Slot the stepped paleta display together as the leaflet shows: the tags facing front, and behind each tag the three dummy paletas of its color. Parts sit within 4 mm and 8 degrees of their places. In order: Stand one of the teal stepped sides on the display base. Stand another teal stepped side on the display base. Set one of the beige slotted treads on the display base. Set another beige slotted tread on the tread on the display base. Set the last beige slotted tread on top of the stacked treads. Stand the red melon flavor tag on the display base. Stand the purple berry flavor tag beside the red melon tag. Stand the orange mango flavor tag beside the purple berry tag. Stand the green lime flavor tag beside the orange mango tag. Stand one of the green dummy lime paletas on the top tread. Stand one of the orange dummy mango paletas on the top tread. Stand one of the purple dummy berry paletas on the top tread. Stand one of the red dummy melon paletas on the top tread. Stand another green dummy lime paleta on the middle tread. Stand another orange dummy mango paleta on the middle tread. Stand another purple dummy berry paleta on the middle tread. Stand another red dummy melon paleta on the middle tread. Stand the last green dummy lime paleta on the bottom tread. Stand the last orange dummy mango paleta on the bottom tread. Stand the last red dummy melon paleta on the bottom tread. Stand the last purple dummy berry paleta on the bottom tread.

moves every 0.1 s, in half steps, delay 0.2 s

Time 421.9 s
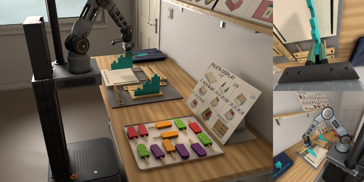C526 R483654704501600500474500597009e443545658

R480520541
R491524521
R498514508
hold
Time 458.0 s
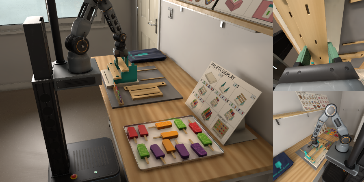C526 R473662682500600500597500526051e441540651

R500508500
R500506500
R500506500
hold
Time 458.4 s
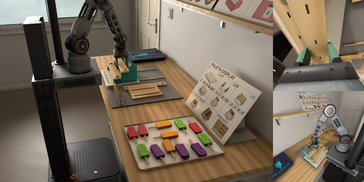C526 R473663682500600500597500525051e442541652

hold
R500500500
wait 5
R500500500500500500510
R500500498500500500508
hold
R500500500
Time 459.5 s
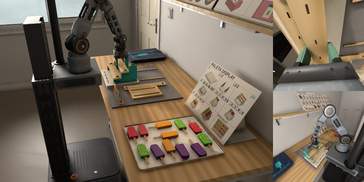C526 R473664682500600500597500526051e442541652

hold
hold
R500488500
R500466500
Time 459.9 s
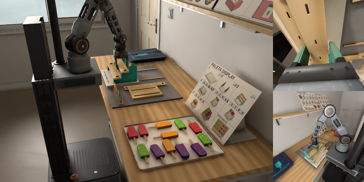C526 R473664682500600500597500525061e442541652

R508454500500496500500
R522458501500488500500
R544472504500478500500
R563486504500466500500
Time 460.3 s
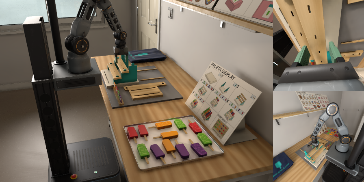C526 R474657682500600500596500528059e439539649

R575500503500460500500
R582512499500456500500
R588522492500452500500
R598530484500446500500
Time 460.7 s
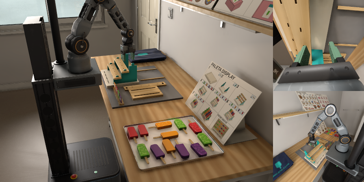C526 R489654683500600500585500552059e443540648

R606536475500442498500
R609540466500440498500
R607544455500438500500
R601546445500438500500
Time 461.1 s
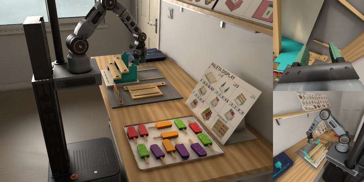C526 R511661678500600500557500582059e457550650

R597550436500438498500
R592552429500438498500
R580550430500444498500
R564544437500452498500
